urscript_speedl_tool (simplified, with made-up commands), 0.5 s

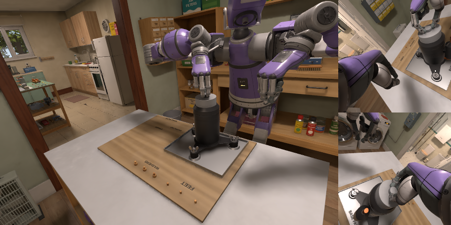R 111 208 617, 0 100 -1, -21 -1 -98, 15, tips 14 32 123, 24 61 125, 6 62 124, -10 43 56. L 270 203 474, 0 100 0, 95 0 30, 0, tips 15 -38 124, 16 -56 126, 6 -43 74, -10 -40 66. Base. Camera 454, -5 40 92, 99 13 0

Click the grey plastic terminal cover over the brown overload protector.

right: speedl(in_tool([0.002, 0.000, -0.020, 0.00, 0.00, 0.00]), a=5)
right: rq_move(212)
right: set_thumb([-0.004, -0.039, 0.012])
right: set_index([0.004, 0.021, 0.005])
right: set_middle([0.001, 0.021, 0.007])
right: set_ring([0.000, 0.000, 0.000])
left: speedl(in_tool([0.000, 0.000, 0.000, 0.00, 0.00, 0.00]), a=5)
left: rq_move(255)
left: set_thumb([0.000, 0.000, 0.000])
left: set_index([0.000, 0.000, 0.000])
left: set_middle([0.000, 0.000, 0.000])
left: set_ring([0.000, 0.000, 0.000])
set_base([0.000, 0.000, 0.000])
